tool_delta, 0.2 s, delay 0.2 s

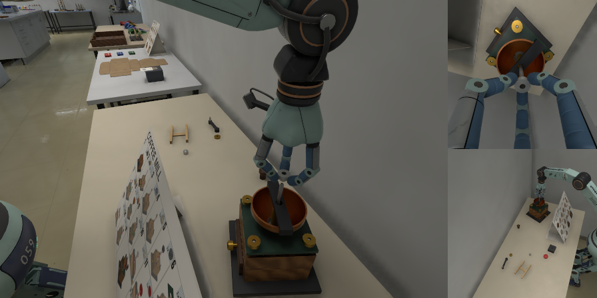R 107 277 316, 2 100 5, 98 -3 22, 18, tips 0 -17 146, 14 9 147, -16 9 146. Base. Camera 1303, 0 57 82, 100 1 0

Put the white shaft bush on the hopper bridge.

R499500517500500500485t500509496i490494494m510494495 B500500500
